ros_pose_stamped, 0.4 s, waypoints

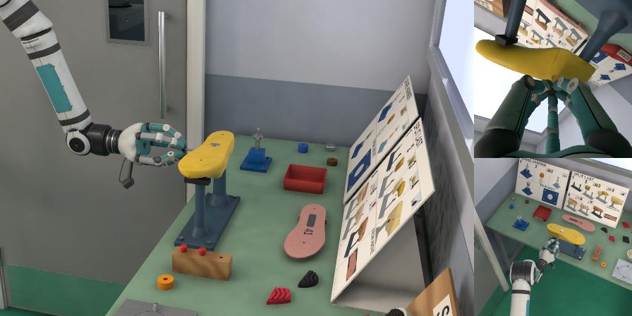R 773 221 1017, 100 2 1, -2 91 42, 10, tips 0 -14 145, 11 -4 146, 7 10 145, -8 11 146, -14 -4 146. Base. Camera 1212 -1003 1521, -22 90 -37, 97 25 3
pose: {position: {x: 0.7733, y: 0.2210, z: 1.0175}, orientation: {x: 0.146, y: 0.688, z: 0.161, w: 0.692}}
gripper: {position: 0.0103}
thumb: {thumb_x: 0.0000, thumb_y: -0.0142, thumb_z: 0.1454}
index: {index_x: 0.0113, index_y: -0.0037, index_z: 0.1461}
middle: {middle_x: 0.0067, middle_y: 0.0096, middle_z: 0.1450}
ring: {ring_x: -0.0081, ring_y: 0.0109, ring_z: 0.1461}
little: {little_x: -0.0143, little_y: -0.0045, little_z: 0.1458}
base: {forward: 0.0000, left: 0.0000, turn_left: 0.000}

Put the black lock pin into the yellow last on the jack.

pose: {position: {x: 0.7836, y: 0.2211, z: 1.0167}, orientation: {x: 0.146, y: 0.688, z: 0.161, w: 0.692}}
gripper: {position: 0.0198}
thumb: {thumb_x: -0.0010, thumb_y: 0.0108, thumb_z: 0.1273}
index: {index_x: -0.0227, index_y: 0.0062, index_z: 0.1172}
middle: {middle_x: -0.0113, middle_y: -0.0149, middle_z: 0.1215}
ring: {ring_x: 0.0092, ring_y: -0.0219, ring_z: 0.1151}
little: {little_x: 0.0227, little_y: 0.0056, little_z: 0.1119}
base: {forward: -0.0001, left: -0.0001, turn_left: 0.000}
